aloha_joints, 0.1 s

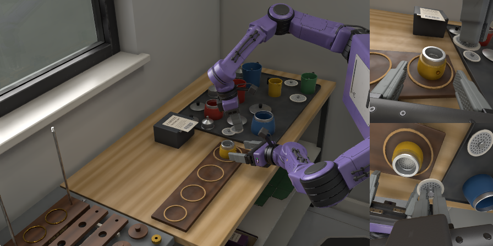R joints 107 32 62 90 -32 -98 81, 484 -139 114, -27 0 -96, -3 -100 1, 11. L joints 72 29 66 113 -40 58 89, 481 -68 53, 73 -61 -31, -64 -77 0, 78. Torso joints 695. Camera 592 1180 940, 5 -85 -52, -100 -3 -5
[1.264, 0.508, 1.146, 1.970, -0.691, 1.014, 1.553, 0.83, 1.862, 0.552, 1.084, 1.571, -0.565, -1.711, 1.419, 0.11, 0.695]

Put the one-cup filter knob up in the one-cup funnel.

[1.264, 0.507, 1.146, 1.971, -0.692, 1.016, 1.551, 0.83, 1.789, 0.406, 1.118, 1.377, -0.556, -1.724, 1.371, 0.00, 0.696]
